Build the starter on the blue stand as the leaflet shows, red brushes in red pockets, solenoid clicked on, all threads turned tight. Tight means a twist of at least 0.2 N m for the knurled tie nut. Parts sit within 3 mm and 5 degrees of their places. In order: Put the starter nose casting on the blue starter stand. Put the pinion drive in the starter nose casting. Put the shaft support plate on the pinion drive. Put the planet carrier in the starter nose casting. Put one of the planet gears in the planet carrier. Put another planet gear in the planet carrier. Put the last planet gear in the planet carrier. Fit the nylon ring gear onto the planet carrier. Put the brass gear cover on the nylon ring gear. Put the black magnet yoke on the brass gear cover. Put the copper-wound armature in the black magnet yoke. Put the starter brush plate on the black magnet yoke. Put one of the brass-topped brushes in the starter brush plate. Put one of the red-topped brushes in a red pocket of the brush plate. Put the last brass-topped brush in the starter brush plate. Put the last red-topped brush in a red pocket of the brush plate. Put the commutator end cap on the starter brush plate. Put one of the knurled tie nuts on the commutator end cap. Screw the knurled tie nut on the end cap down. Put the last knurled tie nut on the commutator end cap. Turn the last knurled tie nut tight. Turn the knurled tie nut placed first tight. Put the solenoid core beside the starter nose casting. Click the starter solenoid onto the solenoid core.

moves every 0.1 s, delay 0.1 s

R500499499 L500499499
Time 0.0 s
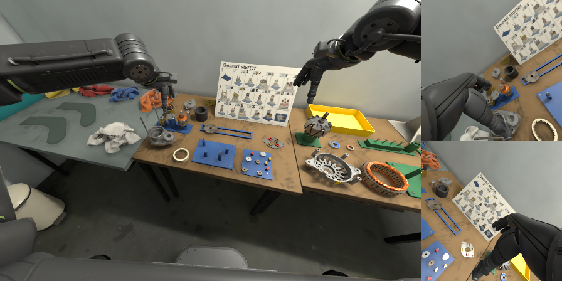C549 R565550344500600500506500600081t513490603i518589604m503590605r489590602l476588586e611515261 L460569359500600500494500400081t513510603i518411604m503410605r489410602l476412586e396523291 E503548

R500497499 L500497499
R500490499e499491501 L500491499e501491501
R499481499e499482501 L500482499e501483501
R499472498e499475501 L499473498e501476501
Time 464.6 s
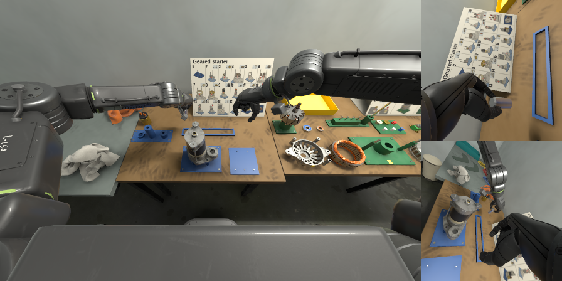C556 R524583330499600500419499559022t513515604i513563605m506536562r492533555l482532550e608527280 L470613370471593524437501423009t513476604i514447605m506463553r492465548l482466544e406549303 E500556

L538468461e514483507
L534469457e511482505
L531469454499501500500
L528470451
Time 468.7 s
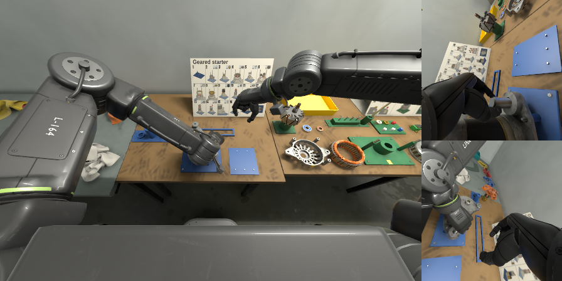C556 R524583330499600500419500559022t513515604i513563605m506536562r492533555l482532550e607527281 L499623326474593524435501424009t513475604i513447605m506462552r492464547l482465543e433541312 E500556

L499506498
L499506498
L499507499
L499506499
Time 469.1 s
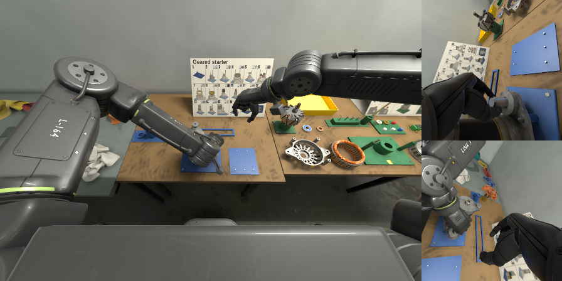C556 R524583330499600500419500559022t513515604i513563605m506536562r492533555l482532550e607527281 L499626325474593524435501424009t513475604i513446605m506462552r492464547l482465543e433543312 E500556

L499504499
hold
hold
Lt500492498i501509497
L499499499t500497499i500503499
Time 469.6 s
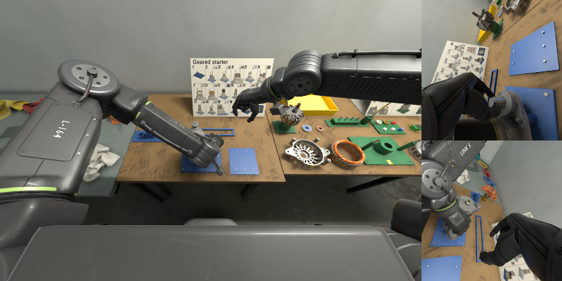C556 R524583330499600500419500559022t513515604i513563605m506536562r492533555l482532550e607527281 L499627326474593525435501424009t513475604i513446605m506462552r492464547l482465543e433545313 E500556

Lt500501500i500499500
Lt500502500
Lt500502500i500499500
Lt500503500i500498500
L499499499t500506500i500494500m500500502r500501501l500500501
L499496499t500511501i500488500m500501505r500501504l501502502
L499488499t500516501i500485500r500501503l500502504e500490499
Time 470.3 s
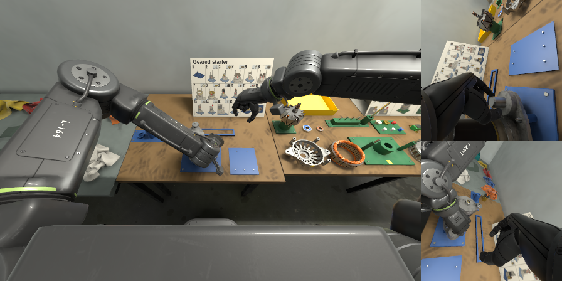C556 R524583330499600500419500559022t513515604i513563605m506536562r492533555l482532550e607527281 L499627325474593524435501424017t513480604i513440605m506462553r492465548l482465543e433545312 E500556

L499478499t500515500i500486500m500500505r500501506l500501503e496481499
L500463499t500510500m500500505l500500502e493471497
L500450499l500500501e491463494
L499443499m500501503r500500502l500500501e488460491
